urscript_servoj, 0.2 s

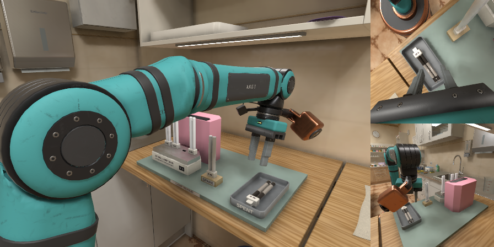R joints 27 10 83 1 101 21, 636 -290 120, -22 14 -96, 74 67 -7, 40. Camera 20 -277 401, 91 31 -28, 32 -95 -2
servoj([0.4753, 0.1767, 1.4545, 0.0247, 1.7713, 0.3736])
rq_move(163)

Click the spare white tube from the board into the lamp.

servoj([0.4358, 0.1053, 1.4557, 0.0422, 1.7339, 0.7693])
